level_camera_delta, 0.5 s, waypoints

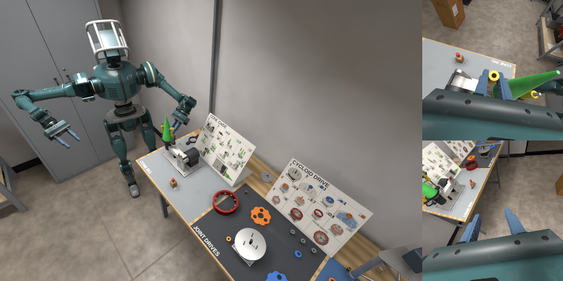R -695 789 814, 74 58 -34, -41 0 -91, 53. L -200 836 998, -52 65 -55, -72 1 69, 19. Base. Camera 1088, 3 67 74, 100 -5 0

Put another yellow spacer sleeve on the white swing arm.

R501500501 L500551500500500500490 B500500501
